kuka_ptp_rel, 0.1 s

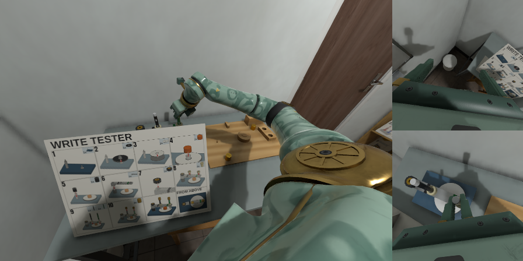R joints 59 63 -44 112 -151 93 9, 549 -339 161, 59 4 -81, 6 -100 0, 14. L joints 67 119 -17 130 -87 87 0, 320 391 409, 68 -9 -73, -8 -100 5, 110. Torso joints 355. Base. Head -43 41. Camera 122 -57 500, 56 -52 -65, -68 -73 0

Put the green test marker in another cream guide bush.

R: GRIP(30.7)
